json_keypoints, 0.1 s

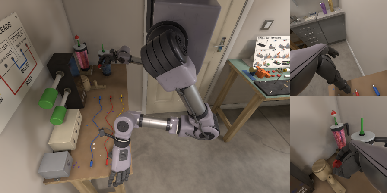R 518 -310 181, 55 52 -66, 69 -72 0, 24, tips 15 27 124, 22 65 125, 5 67 126, -12 43 56, -28 40 51. L 196 374 145, 39 3 -92, 42 -90 14, 96, tips 15 12 123, 26 -105 124, 5 -106 125, -16 -106 122, -40 -102 103. Base. Camera 28 593 813, 11 -71 -70, -98 -19 3
{"right": {"points": [452.8, -372.5, 260.0, 503.0, -293.9, 181.3, 533.6, -326.0, 181.3], "thumb": [14.9, 27.0, 124.0], "index": [22.1, 65.2, 124.8], "middle": [5.0, 67.3, 125.6], "ring": [-11.8, 42.6, 55.7], "little": [-27.7, 40.2, 51.0]}, "left": {"points": [149.6, 369.6, 255.5, 220.0, 321.7, 153.0, 171.5, 425.8, 136.6], "thumb": [15.0, 12.0, 123.1], "index": [25.9, -105.4, 124.4], "middle": [5.0, -106.2, 125.3], "ring": [-16.1, -106.3, 121.7], "little": [-39.7, -102.0, 103.2]}, "base": [0.0, 0.0, 0.000]}

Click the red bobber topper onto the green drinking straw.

{"right": {"points": [453.4, -388.5, 305.0, 516.8, -320.7, 227.5, 534.8, -344.1, 227.4], "thumb": [17.9, 52.0, 116.0], "index": [21.1, 54.4, 122.0], "middle": [5.0, 53.4, 120.5], "ring": [-11.6, 42.1, 55.8], "little": [-27.3, 39.4, 51.6]}, "base": [-0.2, 0.1, 0.000]}
